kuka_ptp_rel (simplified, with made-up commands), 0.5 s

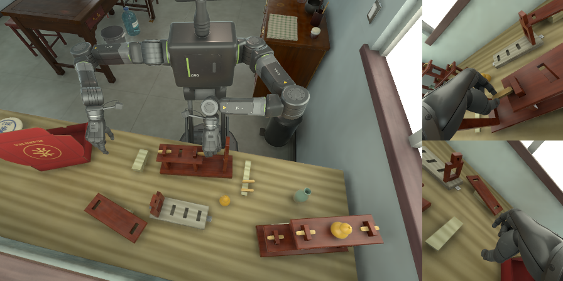R joints 127 100 -122 126 -115 63 -144, 378 -423 168, 1 0 -100, 100 -8 1, 38, tips 15 10 124, 15 83 125, 6 43 74, -10 40 66, -21 39 59. L joints 94 23 -97 120 51 -90 99, 416 14 148, 0 1 -100, -100 2 0, 1, tips 15 -35 124, 16 -57 126, 6 -45 63, -10 -43 56, -22 -42 51. Torso joints 292. Base. Camera 827 25 947, -51 0 -86, 2 100 -1

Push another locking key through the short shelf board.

R: GRIP(38.0)
L: PTP_REL {A1 -0.14, A2 -0.68, A3 0.07, A4 -0.40, A5 -0.03, A6 -0.21, A7 0.21}
L: GRIP(0.0)
